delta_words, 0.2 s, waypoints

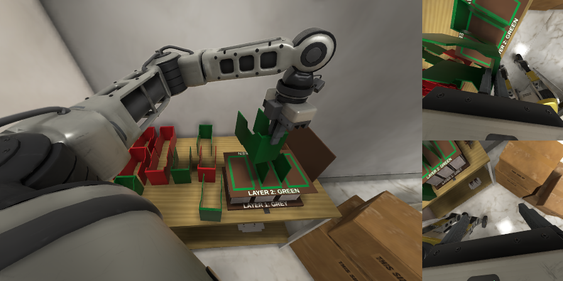R 425 232 -128, 12 92 37, 96 0 -30, 110. L 172 262 290, -1 100 0, 25 0 -97, 8. Base. Head 38 43. Camera 636, 0 68 73, 100 0 0

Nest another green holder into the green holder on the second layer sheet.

R right 0 tipaway 0 L right 44 up 1 near 10 cw 10 close 8 B500500500
